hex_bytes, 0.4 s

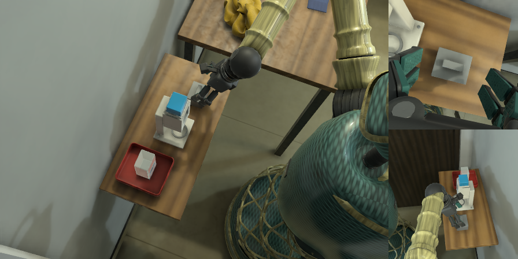R 90 1108 618, -42 89 15, 35 1 94, 99. Camera 1193, 5 92 39, 100 -5 0

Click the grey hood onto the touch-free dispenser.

7C0804A507FF8008012EB
